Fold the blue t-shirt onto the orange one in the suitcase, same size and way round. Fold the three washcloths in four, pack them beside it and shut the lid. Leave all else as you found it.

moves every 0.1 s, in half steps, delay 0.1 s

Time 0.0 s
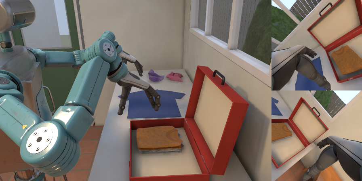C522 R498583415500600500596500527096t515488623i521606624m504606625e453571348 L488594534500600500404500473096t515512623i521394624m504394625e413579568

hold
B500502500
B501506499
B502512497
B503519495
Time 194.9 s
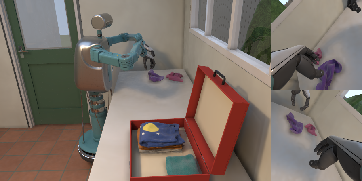C522 R521634697500600499581500559033t515523624i521571625m504571626e482597614 L526633771500600500404500526034t515477625i521429625m504429625e464592840

R499516567500482500500t500499500i500501500m500501500 L526512530500494500500t500502500i500498500m500499500
R500518568502482499500e530506548 L529514531500494500500m500499500
R502520567502482499500t500498501i500501500m500501500 L530514532500494500500t500502500m500498500
R502522567502480499500 L530516532i500499500
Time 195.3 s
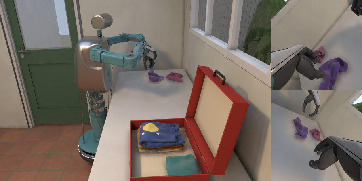C522 R521637711500600499572500569034t515522624i521572625m504572626e489599624 L531636777500600500403500523037t515479625i521427625m504427625e463594841

R500524568501480502500t500499500i500501500m500501500 L529518531502496499500t500502500i500499500m500498500
R500524568501480502500 L529518531502494499500i500499500
R502526567500480500500 L529516531500494500500i500499500
R502528564502478499500 L529516531500494500500t500501500
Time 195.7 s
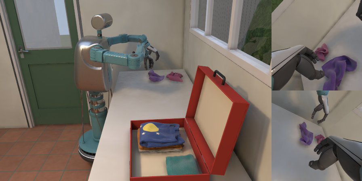C522 R521642723499600500563501578037t515521624i521573626m504573626e493602633 L537639783500600500402500520040t515480625i521426625m504425626e463595841

R504528563502476499500 L527518529500492500500
R508532559500476500500 L526520528500490500500
R513534555500478500500 L526520528500488500500
R516534552502480499500e508512549 L525520526502488499500
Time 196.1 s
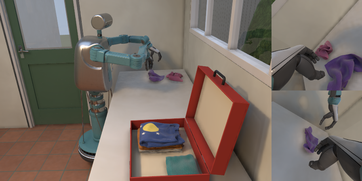C522 R522649738500600499547501588037t515521624i521573626m504573626e496606647 L543644790499600500401499513041t515481625i521425625m504425626e464597841

R517534548502480499500 L522520523502488499500
R518534543500480500500 L520520520499488498500e506502495
R515532540500482500500 L518518518499490498500
R516530537502484499500 L518516518500490500500
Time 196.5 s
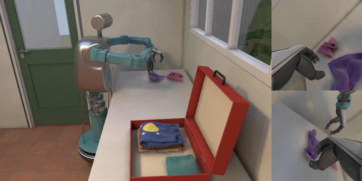C522 R525655747500600500535501594037t515521624i521573626m504573626e497608655 L548647794500600500400500505041t515481625i521425625m504425626e465598840

R513526531502486499500 L516516515500492500500
R508516519 L509510508
hold
R500500500500500500500
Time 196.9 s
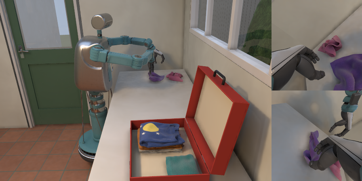C522 R528660753500600500526500597037t515521624i521573626m504573626e497611663 L551650797500600500400500500041t515481625i521425625m504425626e466599839

L500500500
hold
R500506500500498500500i500499500m500499500
R498514501500496500500
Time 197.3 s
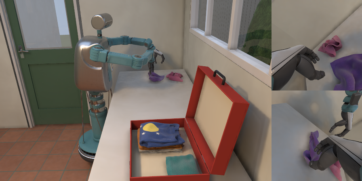C522 R528660753500600500526500597037t515521624i521573626m504573626e497611663 L551650797500600500400500500041t515481625i521425625m504425626e466599839

R497524503500494500500t501502500i500498500
R497530503500492500500t501507499i500496499m500498499
R497534503500490500500t500501500i500499500m500499500
R498536504500492500500t500505499i500496499m500497499
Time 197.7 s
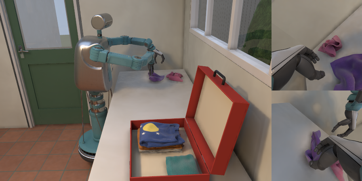C522 R528665754500600500522500598033t515523624i521570625m504572625e496614664 L551650797500600500400500500041t515481625i521425625m504425626e466599839

R500536503500494500500t500499500i500500501m500499500
R500534503t500503500i500498500m500499500
R500532500t500498501i500502501
R500528500i500501500
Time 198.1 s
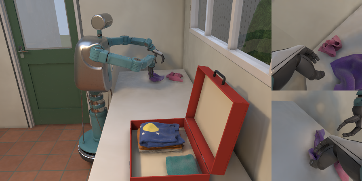C522 R527672754500600500517500599029t515526624i521569626m504570625e494618666 L551650797500600500400500500041t515481625i521425625m504425626e466599839

R500520500
R500510500
hold
hold
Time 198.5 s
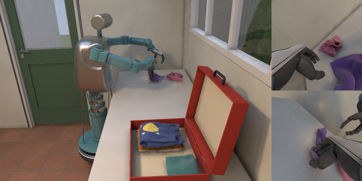C522 R527677754500600500517500599030t515524624i521570626m504570625e494620667 L551650797500600500400500500041t515481625i521425625m504425626e466599839

hold
hold
hold
R502498499
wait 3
Rt500506500i500494500m500495500
hold
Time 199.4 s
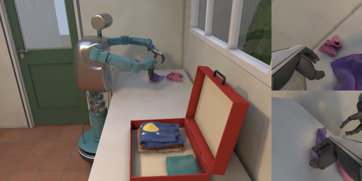C522 R528677754500600500517500599030t515524625i521570626m504569625e494620667 L551650797500600500400500500041t515481625i521425625m504425626e466599839

Ri500494500m500495500
Rt500505500i500494500m500495500
Rt500504500i500494500m500495500
Rt500505500i500494500m500495500
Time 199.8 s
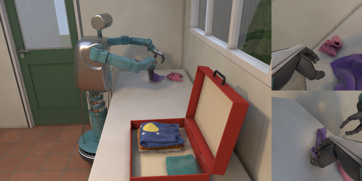C522 R528677754500600500517500599016t515531625i521561626m504563625e494620667 L551650797500600500400500500041t515481625i521425625m504425626e466599839

Rt500505500i500494500m500495500
Rt500505500i500494500m500495500
Rt500505500i500493500m500495500
Rt500505500i500493499m500495500
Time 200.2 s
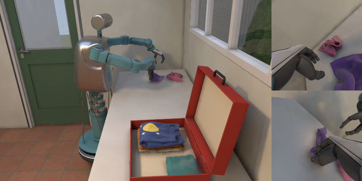C522 R528677754500600500517500599005t515536625i521555626m504557625e494620667 L551650797500600500400500500041t515481625i521425625m504425626e466599839

Rt500506500i500493498m500495500
Rt500508499m500495500
Rt500504499i499496499m500494500
Rt500508497i499495498m500498498
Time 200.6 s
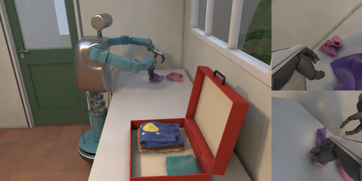C522 R528677754500600500517500599000t515537626i522552626m504552626e494620667 L551650797500600500400500500041t515481625i521425625m504425626e466599839

Rt501518494i498488496m501495497
Rt503527489i498483493m501493495
Rt503530488i497481492m501491496
hold
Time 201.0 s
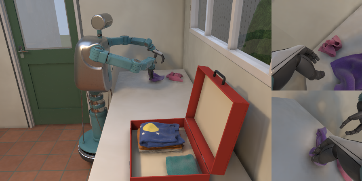C522 R528677754500600500517500599000t514538625i519551626m505551625e494620667 L551650797500600500400500500041t515481625i521425625m504425626e466599839

hold
Rm500491495
hold
L500502500
R498498494500502500500 L502510496500498500500
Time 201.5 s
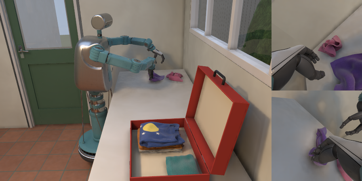C522 R528677754500600500517500599000t515538626i523550625m505551626e494620667 L551650797500600500400500500041t515481625i521425625m504425626e466599839

R495496488500506500500 L505520493500496500500
R493494482500508500500e506492474 L507526489500494500500
R492492481500508500500 L509528489500492500500
R492490481500508500500 L511532488500492500500
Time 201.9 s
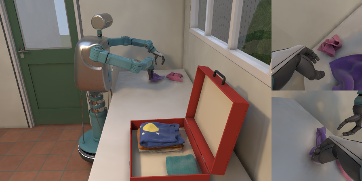C522 R526676751500600500521500598000t515538626i523550625m505551626e494619663 L552655796500600500400500497041t515481625i521425625m504425626e467601838

R490492479500508500500 L510534487500492500500
R492492478500510500500 L510536487500492500500
R492492478500510500500 L510536487502492499500
R492492478500510500500 L508534488502494499500
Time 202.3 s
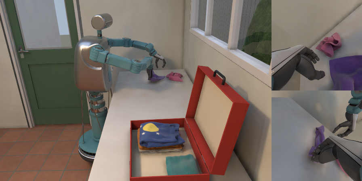C522 R524673746500600500529500596000t515538626i523550625m505551626e494618656 L554663793500600500400500490041t515481625i521425625m504425626e471605833

R492492481500508500500 L508530488500494500500
R493494485500506500500 L507526489500494500500e511506485
R494494487500506500500 L506522492500496500500
hold
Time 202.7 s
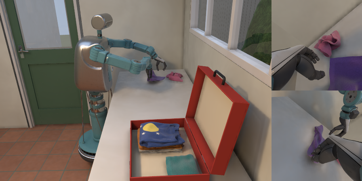C522 R523672743501600500534500594000t515538626i523550625m505551626e494618651 L556669790500600500401500486041t515481625i521425625m504425626e473607830

L500504497
L500500500
hold
R502500499
L500500500
hold
R496500498 L498500494500506500500
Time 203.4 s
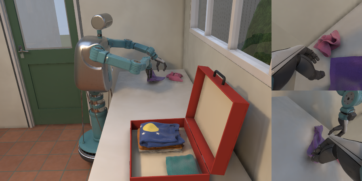C522 R523672743500600500534500594000t515538626i523550625m505551626e494618651 L556669790500600500401500486041t515481625i521425625m504425626e473607830

R490498495500502500500 L492502488500516500500
R484498490500504500500 L489502483500524500500
R481496490500506500500 L486502478500530500500
R478496490500506500500 L486502475500536500500
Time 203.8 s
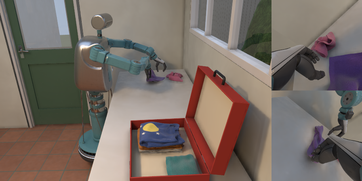C522 R520672741500600500536500593000t515538626i523550625m505551626e494618649 L554669788500600500400500499041t515481625i521425625m504425626e472607831

R477496488498506501500 L485504473500538500500
R478498487498506501500 L484504475500536500500
R478498487 L484502475500536500500
R480498488500504500500e499496483 L486502478498532501500
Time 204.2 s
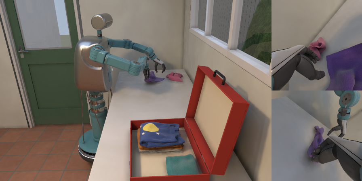C522 R516671739500600500540500592000t515538626i523550625m505551626e493618646 L551670782500600501403500525041t515481625i521425625m504425626e471607832

R484496490500504500500 L489502481498528501500
R490496495 L492502488500518500500e503492500
L498500494500508500500
L499498498500502500500
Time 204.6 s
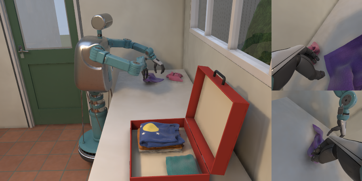C522 R513670737500600500542500591000t515538626i523549625m505551626e493618643 L549670779500600500409500542041t515481625i521425625m504425626e471606833

R500500500 L500500500
hold
hold
L505504485
L510508468
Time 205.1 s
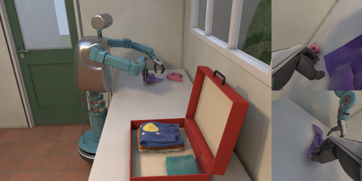C522 R513670737500600500542500591000t515538626i523549625m505551626e493618643 L549670778500600500409500542041t515481625i521425625m504425626e471606833

L512514458
L512520461
L510526465
L507528471
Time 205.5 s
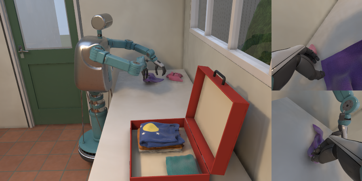C522 R513670737500600500542500591000t515538626i523549625m505551626e493618643 L551675770500600500409500542041t515481625i521425625m504425626e476609826

L503532479
L501534489500500500500
L500534494
L500532497
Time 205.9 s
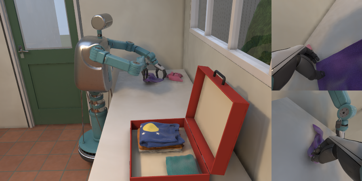C522 R513670737500600500542500591000t515538626i523549625m505551626e493618643 L552682767500600500409499542041t515481625i521425625m504425626e477613823

L500520497
hold
Lm500499500
Lt501500500i500499500
hold
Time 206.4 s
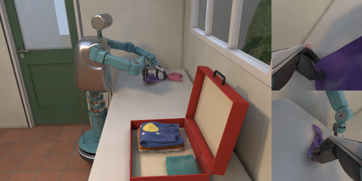C522 R513670737500600500542500591000t515538626i523549625m505551626e493618643 L552683766500600500409500542042t514482624i521425625m504425625e478614822

L497506503t501496500i500502500m500501500
L495506504t502487498i499508499m500504499
L493506504t502479496i499513498m500507499
R500500500 L493506504t502477494i499515497m500508499
L494506502t502482495i500512497m500508499
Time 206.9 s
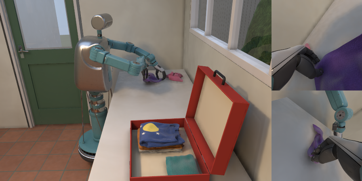C522 R513670737500600500542500591000t515538626i523549625m505551626e493618643 L551684767500600500409500542016t516464621i520436624m504432624e477615823

L494504502t501488496i500510497m500507499
L493502504t501492498i500508498m500505499
L492502506m500504500
L494502505501500502500t501491498i500509498m500504500
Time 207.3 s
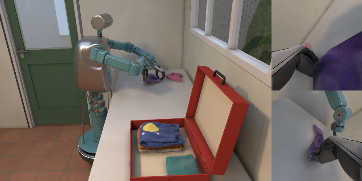C522 R513670737500600500542500591000t515538626i523549625m505551626e493618643 L550684767500600500409500542005t516458620i521440623m504438623e476615824

L494502505t501490497i500510497m500505499
L493504504i499511497m500506499
L493504504t501489495i499512496
L493504504500500503500m501506498
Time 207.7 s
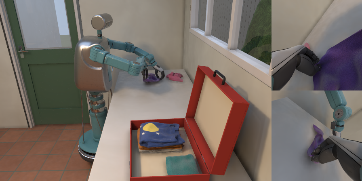C522 R513670737500600500542500591000t515538626i523549625m505551626e493618643 L549683767500600500409500542003t516458621i521441624m504440624e476614825

L491504505t502487495i500513496m501506498
hold
L495504504501500502500
Lt501486495i499513495m500506498
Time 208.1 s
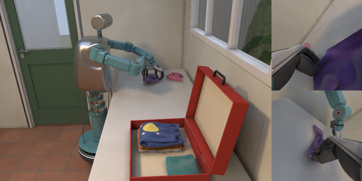C522 R513670737500600500542500591000t515538626i523549625m505551626e493618643 L548683768499600500409499542003t516459622i522441625m504441625e475614825

Lm500507498
hold
Lt501485494
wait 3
Li498514495
hold
Lm500507497
hold
hold
R502490496 L500492500
R505478490500498500500 L500478500501498502500e503482503
R507470486500496500500 L500464497500496500500t502484494
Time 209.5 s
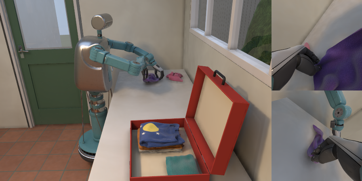C522 R513668736500600500541500591000t515538626i523549625m505551626e493617642 L548681768499600501409498542003t516459622i520442625m504441625e475613825

R507466486500496500500 L500458494500496500500
R508464485500494500500 L502454493
R510462484500494500500 L503452495500496500500i500515494m501508497
R508458482500494500500 L502448493500496500500
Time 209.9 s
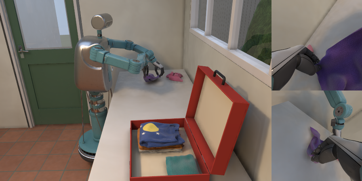C522 R515661733500600500538500593000t515538626i523550625m505551626e493612639 L548672767499600501408499539003t516459622i520441625m504441625e476609826

R509456479500494500500 L501446492500496500500t502484493
R510454478500492500500 L502442490500496500500
R512454477500492500500 L502442490500494500500e507468499
R513452476500490500500 L502440487500494500500
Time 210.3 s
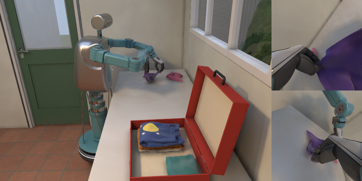C522 R517651729500600500533500595000t515538626i523550625m505551626e493607635 L549660765499600501407499536003t516459622i521442625m505441625e477603827

R516452473500490500500 L502438487500494500500
R517452470500490503500 L502438487500494500500
R518452469498490501500 L502438487500494500500
R520452467500488500500 L501440486500494500500
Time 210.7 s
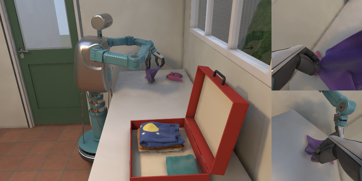C522 R520642723500600500526500596000t515538626i523550625m505551626e493603632 L549649762499600501405499532003t516459622i521442625m505441625e478599826

R521454466500488500500 L500440484500492500500
R521456463500486500500e495476485 L500444482500490500500
R523456462500486500500 L500448482500490500500
R526454459500486500500 L502452480500492500500
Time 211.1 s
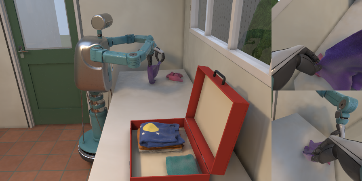C522 R525631715500600500516500599000t515538626i523550625m505551626e491597628 L549635758499600500403499526003t516459622i521442625m505441625e481592822

R527456458498486501500 L500456479500492500500e512468480
R527460458500484500500 L500458479500490500500e510472481
R529462460500484500500 L499460477500490500500e512476477
R530464458500484500500 L499464477500490500500
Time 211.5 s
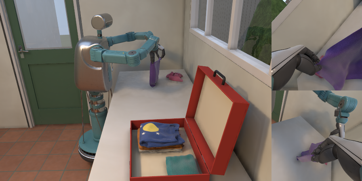C522 R531622706500600500505500600000t515538626i523550625m505551626e491594627 L549626754499600500402499519003t516459622i521442625m505441625e483587818

R530466458500484500500 L499466477502490499500
R529470460499484498500 L498470476500490500500
R530472461497484500500 L498472476500490500500
R528474463498484501500 L496474477500490500500
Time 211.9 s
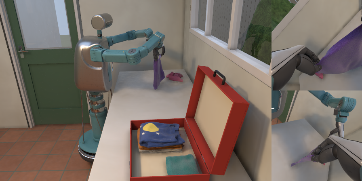C522 R536616698500600500494500600000t515539626i523550625m505551626e492592629 L549620749499600500401499513003t516459622i521442625m505441625e485583814

R528476465500486500500 L497474479499490498500
R527478467499486498500 L496478477499492498500
R525480468499486498500 L496480477502492499500
R525482471498488501500 L497482479502492499500
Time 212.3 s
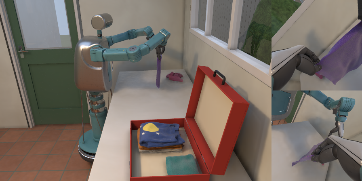C522 R542611690500600500482500598000t515539626i523550625m505551626e494588634 L548615744500600500400500505003t516459622i521442625m505441625e487580808

R525484474498490501500 L497482481500492500500
R522484476499490498500 L497486484500494500500
R517486480499492498500 L497488487500494500500
R510492487 L498492491
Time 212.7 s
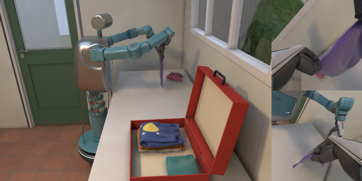C522 R547607685500600500474500597000t515539626i523549625m505551626e495584640 L547611740500600500400500500003t515459622i521442625m505441625e488577804

hold
hold
hold
hold
